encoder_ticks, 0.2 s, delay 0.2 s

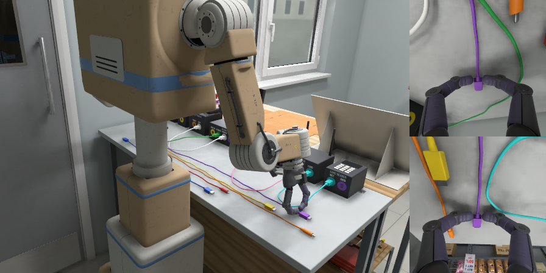R joints 3 16 -6 88 -46 -90 51, 307 -355 806, 0 -27 -96, 100 1 0, 14, tips 0 -16 130, 0 15 131. L joints -3 18 13 87 -26 -79 -3, 308 479 807, 7 25 -96, -96 29 0, 14, tips 0 16 130, 0 -15 131. Torso joints 645. Base. Camera -466 -789 1373, 61 70 -36, 76 -65 2
2081,2226,1974,3046,1530,1024,2625,14,0,-16,130,0,15,131,2010,2253,2200,3033,1758,1152,2014,14,0,16,130,0,-15,131,645,0,0,2048

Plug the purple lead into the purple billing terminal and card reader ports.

2086,2241,1951,3026,1542,1051,2633,15,0,-16,130,0,16,131,2011,2262,2181,3011,1771,1175,2018,15,0,15,130,0,-15,131,645,0,0,2048
